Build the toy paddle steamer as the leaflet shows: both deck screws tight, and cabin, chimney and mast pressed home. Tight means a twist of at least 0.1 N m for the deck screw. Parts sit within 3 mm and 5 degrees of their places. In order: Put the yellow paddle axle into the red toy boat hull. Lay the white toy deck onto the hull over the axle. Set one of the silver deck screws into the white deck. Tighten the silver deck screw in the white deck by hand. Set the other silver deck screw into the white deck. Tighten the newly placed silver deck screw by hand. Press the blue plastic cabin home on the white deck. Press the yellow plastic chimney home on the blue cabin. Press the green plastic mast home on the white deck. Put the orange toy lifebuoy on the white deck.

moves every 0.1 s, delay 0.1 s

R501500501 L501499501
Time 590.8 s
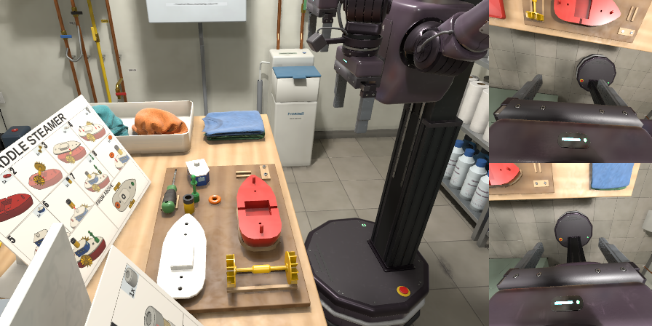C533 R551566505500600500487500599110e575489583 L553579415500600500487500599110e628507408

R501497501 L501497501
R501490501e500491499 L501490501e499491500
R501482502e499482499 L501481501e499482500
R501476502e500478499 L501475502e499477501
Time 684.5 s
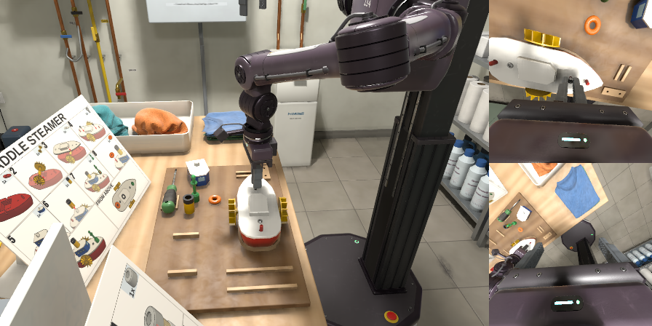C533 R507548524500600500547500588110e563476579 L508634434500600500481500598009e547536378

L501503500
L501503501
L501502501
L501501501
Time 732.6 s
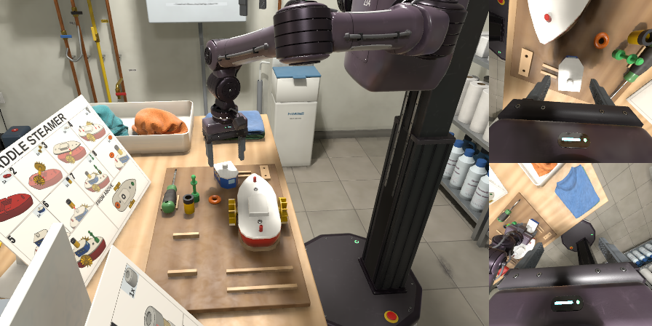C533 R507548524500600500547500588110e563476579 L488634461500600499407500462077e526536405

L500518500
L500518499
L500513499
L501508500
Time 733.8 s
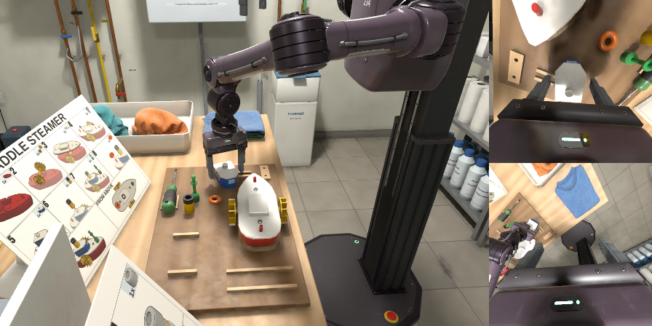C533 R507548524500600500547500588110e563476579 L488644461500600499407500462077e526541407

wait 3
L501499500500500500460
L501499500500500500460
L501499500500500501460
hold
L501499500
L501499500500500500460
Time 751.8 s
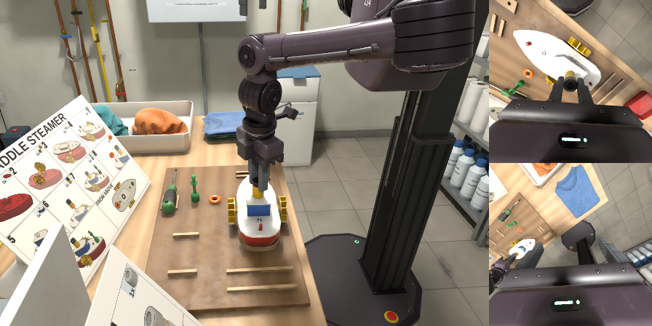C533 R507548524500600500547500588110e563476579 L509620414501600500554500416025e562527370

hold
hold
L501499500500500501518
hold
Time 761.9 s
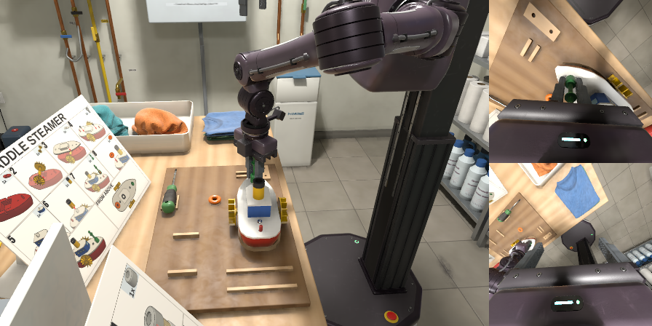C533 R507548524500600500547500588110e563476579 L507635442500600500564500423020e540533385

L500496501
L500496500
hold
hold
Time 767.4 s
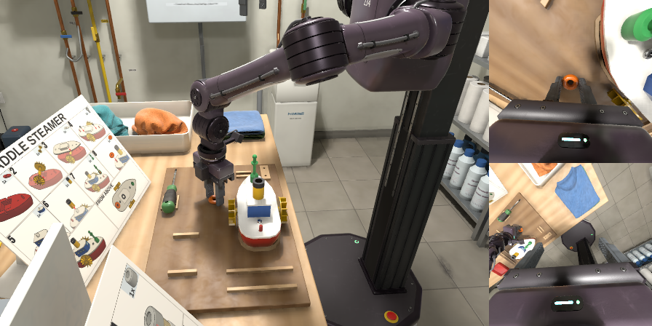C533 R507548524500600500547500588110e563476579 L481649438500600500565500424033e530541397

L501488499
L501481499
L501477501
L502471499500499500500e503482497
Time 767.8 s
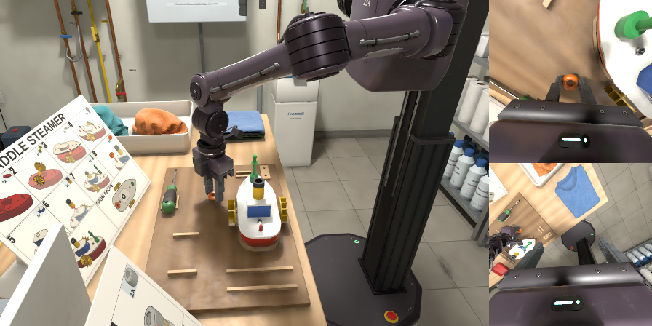C533 R507548524500600500547500588110e563476579 L481645437500600500565500424033e531538396

L506464493500498500500
L511459485500496500500
L518459476500494500500
L522464469500492499500
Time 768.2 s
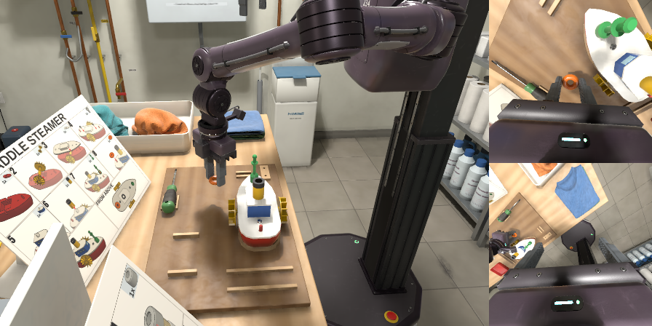C533 R507548524500600500547500588110e563476579 L483630434500600500568500426033e536530391

L524470465500491499500
L525476463500490499500
L526483461500490500500e535494474
L528490460500489500500e537492477
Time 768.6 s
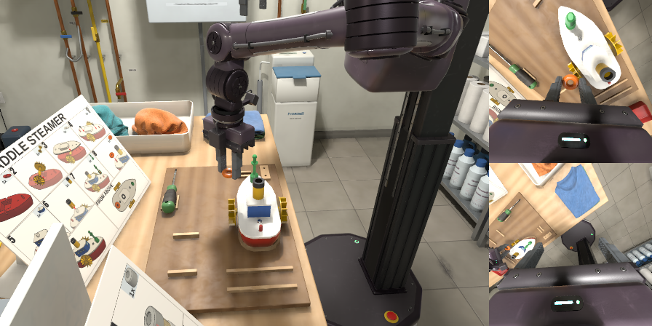C533 R507548524500600500547500588110e563476579 L494616419500600500577500436033e550525377

L529497459500489499500
L528509462500490499500
L524522467499491500500
L517531478499493500500
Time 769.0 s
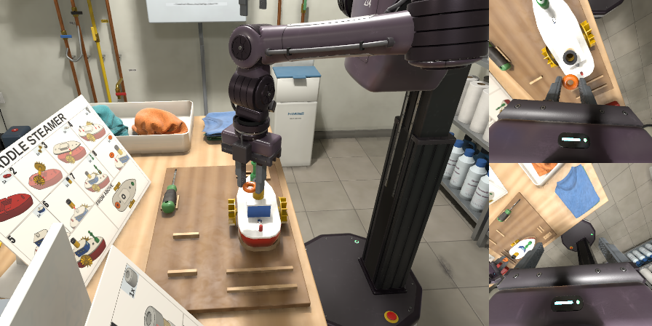C533 R507548524500600500547500588110e563476579 L506615402500600501586500449033e568527367

L508532491
L502527499
L500517502
L501508502
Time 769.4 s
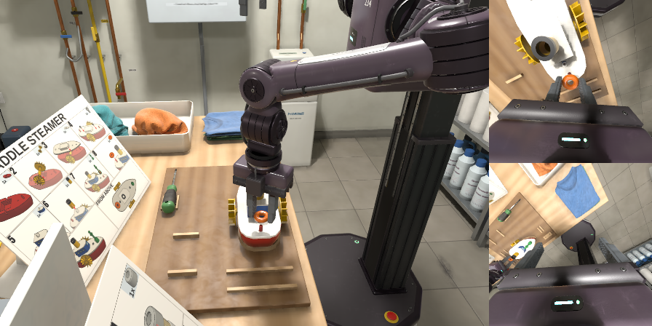C533 R507548524500600500547500588110e563476579 L510629396501600500589499455033e571532365

L502502501
hold
hold
hold
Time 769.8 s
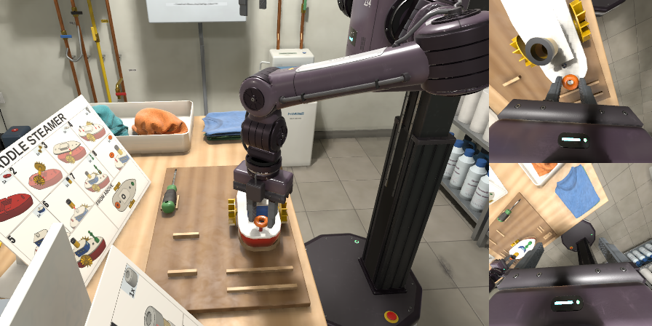C533 R507548524500600500547500588110e563476579 L510631396500600500589500455033e570533365

hold
hold
hold
L501499502
hold
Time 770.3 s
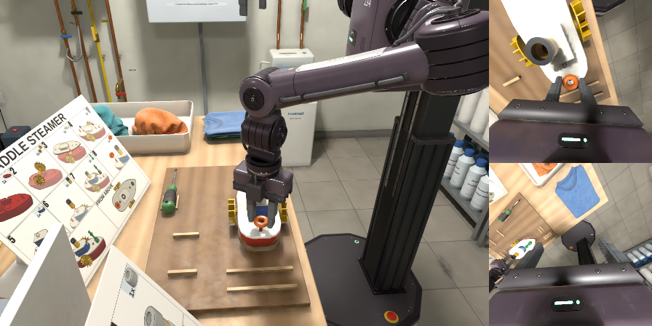C533 R507548524500600500547500588110e563476579 L510631396500600500589500455033e570533365

hold
hold
L500503501
L500507501
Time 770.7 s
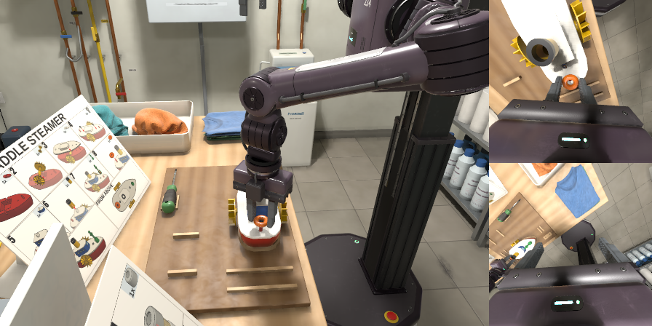C533 R507548524500600500547500588110e563476579 L510631396500600500589500455033e570533365

L501509501
L501508502
L501506502e498507500
L501503501
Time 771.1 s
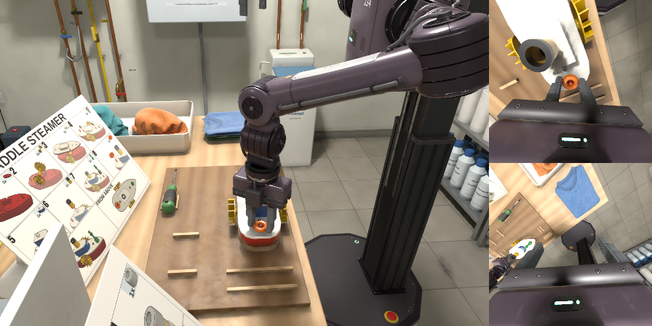C533 R507548524500600500547500588110e563476579 L510635396500600500589500455033e569533366

hold
L500500501
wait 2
L501501500
L501503500
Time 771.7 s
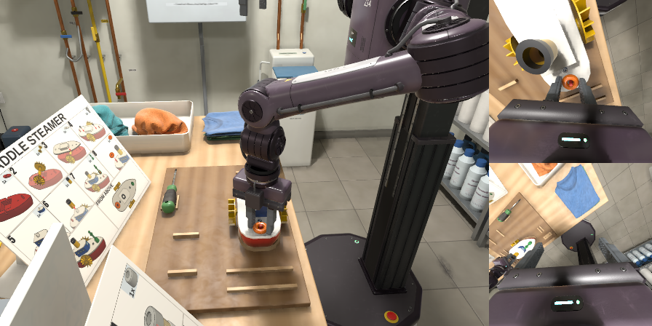C533 R507548524500600500547500588110e563476579 L510636396500600500589500455033e569535366

hold
L501504501
hold
hold
L502504501500500500519
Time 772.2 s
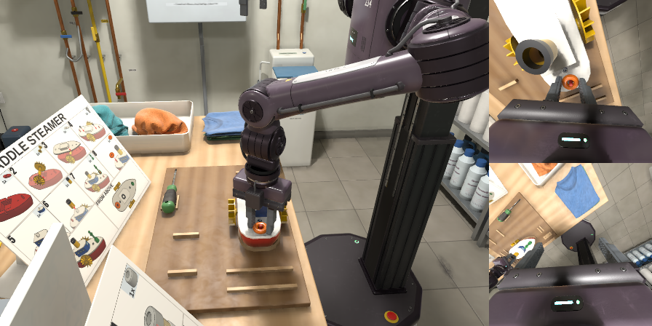C533 R507548524500600500547500588110e563476579 L510636396500600500589500455033e568535366

hold
hold
hold
L501501500
hold
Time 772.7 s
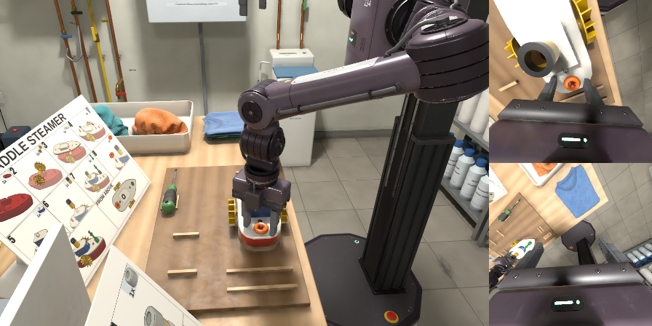C533 R507548524500600500547500588110e563476579 L509637397500600500589500455051e568535366

L502497500
L502489500
L501476501
L501464502
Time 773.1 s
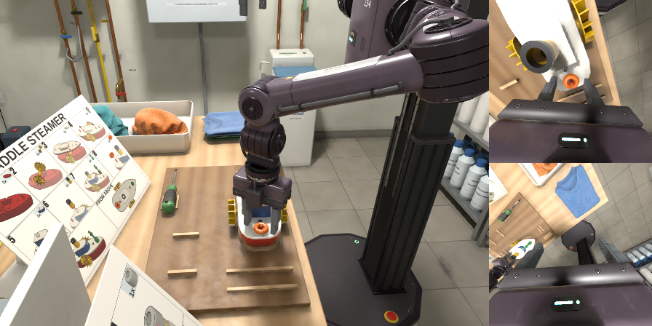C533 R507548524500600500547500588110e563476579 L510634396500600500589500455052e569535366

L505456503
L511451506
L517455507e514488497
L519464508e511480500
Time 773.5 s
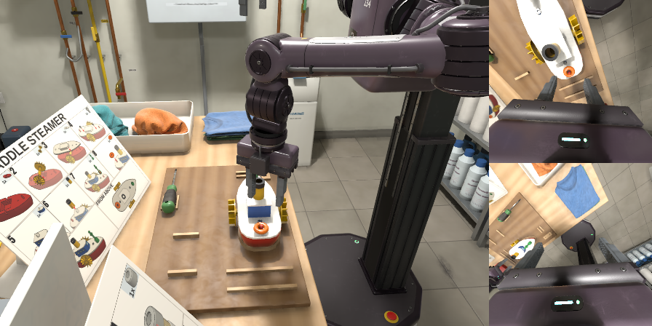C533 R507548524500600500547500588110e563476579 L512615398499600500589501455052e575532364

L517473508e510477501
L513482506e506483502
L509489504e503489502
L505494502
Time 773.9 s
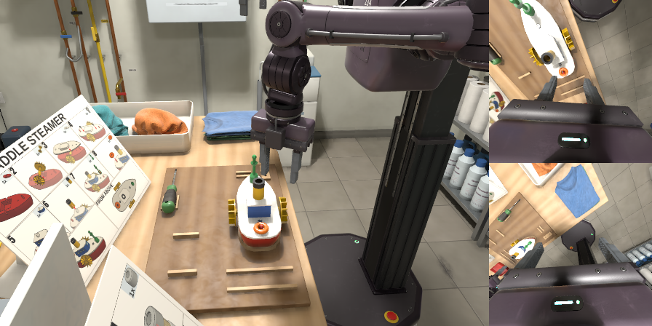C533 R507548524500600500547500588110e563476579 L519604401500600500589500455052e581525364

hold
L502499501
hold
hold
hold
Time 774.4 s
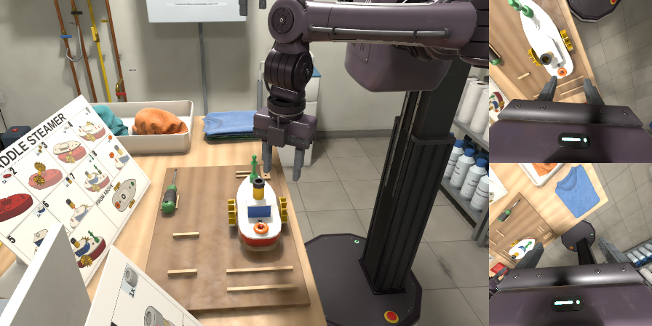C533 R507548524500600500547500588110e563476579 L520604401500600500589500455052e582524364

hold
hold
hold
hold
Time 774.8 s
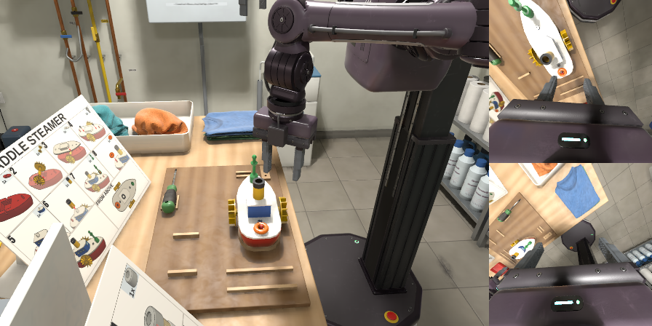C533 R507548524500600500547500588110e563476579 L520604401500600500589500455052e582524364

hold
hold
hold
hold
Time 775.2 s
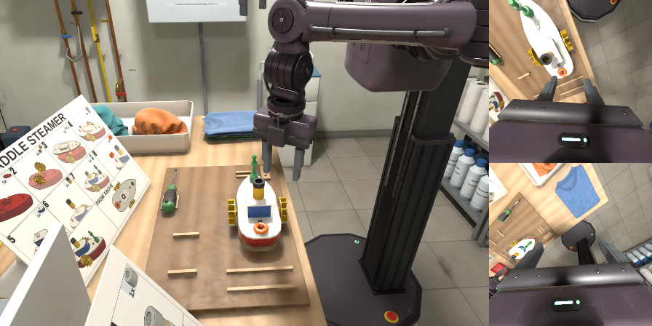C533 R507548524500600500547500588110e563476579 L520604401500600500589500455052e582524364

done
